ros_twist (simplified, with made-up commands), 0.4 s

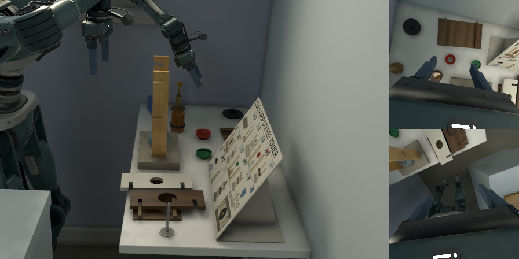R 325 -137 417, 0 0 -100, 0 -100 0, 110. L 564 316 236, 50 6 -87, 11 -99 -1, 79. Base. Camera 709 -1516 890, -7 90 -42, 99 11 6

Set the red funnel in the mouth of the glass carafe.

right_twist: {linear: {x: 0.000, y: 0.000, z: 0.000}, angular: {x: 0.00, y: 0.00, z: 0.00}}
right_gripper: {position: 0.110}
left_twist: {linear: {x: 0.045, y: 0.022, z: -0.225}, angular: {x: -0.01, y: -0.01, z: -0.03}}
left_gripper: {position: 0.079}
cmd_vel: {linear: {x: 0.000, y: 0.000}, angular: {z: 0.000}}
